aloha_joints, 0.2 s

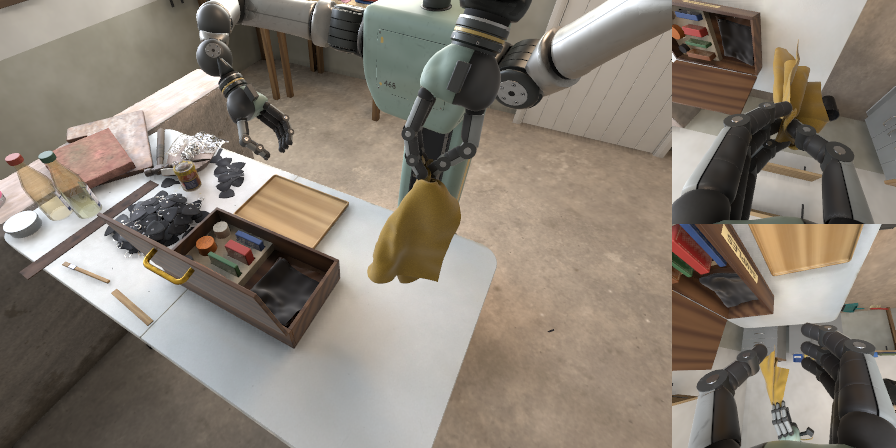R joints 110 72 -96 122 -50 33 -20, 466 -148 242, 8 74 -66, -100 4 -8, 38, tips 0 -29 145, 23 28 147, 0 27 147, -23 28 146. L joints 160 43 -122 108 -79 32 74, 519 252 417, 42 -4 -90, -22 96 -15, 0, tips 0 12 145, 23 -1 145, 0 -6 148, -23 2 145. Torso joints 585. Base. Camera 885 418 729, -49 -46 -74, -64 77 -4
[2.799, 0.749, -2.132, 1.877, -1.383, 0.551, 1.292, 0.00, 0.000, 0.012, 0.145, 0.023, -0.001, 0.145, 0.000, -0.006, 0.148, -0.023, 0.002, 0.145, 1.915, 1.248, -1.669, 2.137, -0.872, 0.581, -0.351, 0.31, 0.000, -0.029, 0.145, 0.023, 0.028, 0.147, 0.000, 0.027, 0.147, -0.023, 0.028, 0.146, 0.585, 0.000, 0.000, 0.000]

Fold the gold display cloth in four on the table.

[2.803, 0.747, -2.132, 1.875, -1.385, 0.554, 1.289, 0.00, 0.000, 0.001, 0.140, 0.023, 0.001, 0.144, 0.000, 0.003, 0.144, -0.023, 0.005, 0.144, 1.915, 1.248, -1.669, 2.137, -0.871, 0.581, -0.351, 0.31, 0.000, -0.030, 0.145, 0.023, 0.028, 0.147, 0.000, 0.028, 0.147, -0.023, 0.027, 0.146, 0.585, 0.000, 0.000, 0.000]
